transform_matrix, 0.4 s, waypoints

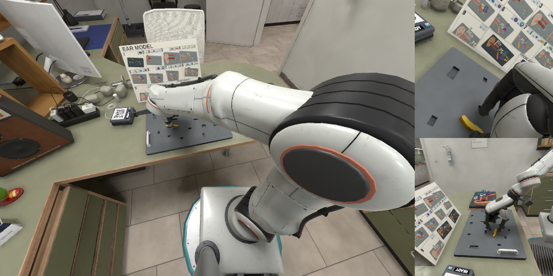R 482 344 57, 3 1 -100, 98 19 3, 16, tips 21 40 176, 22 93 178, 9 62 105, -14 57 94, -31 55 85. Camera 12 157 602, 56 0 -83, 0 -100 0
matrix: -0.191 0.981 0.030 0.482 0.982 0.191 0.010 0.344 0.004 0.031 -1.000 0.057; gripper: 0.016; thumb: 0.021 0.040 0.176; index: 0.022 0.093 0.178; middle: 0.009 0.062 0.105; ring: -0.014 0.057 0.094; little: -0.031 0.055 0.085

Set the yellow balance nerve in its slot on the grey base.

gripper: 0.009; thumb: 0.021 0.045 0.176; index: 0.022 0.087 0.178; middle: 0.008 0.062 0.105; little: -0.030 0.056 0.084
